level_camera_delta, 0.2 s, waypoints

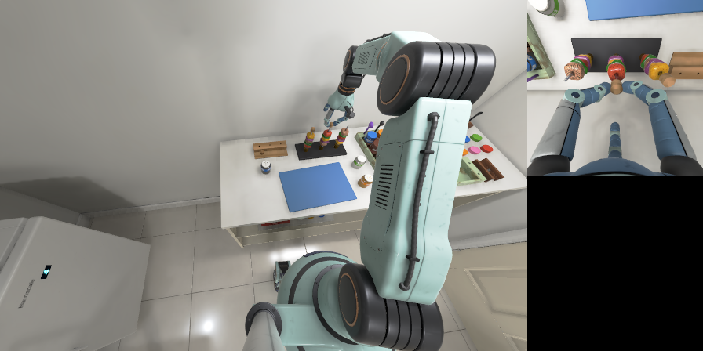R 295 549 578, 0 100 1, -92 0 38, 62, tips 0 -15 148, 16 11 149, -71 41 147. Base. Camera 731, 0 87 49, 100 0 0

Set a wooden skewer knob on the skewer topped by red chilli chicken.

R500503499500500500486t500503499i496497499m500500500
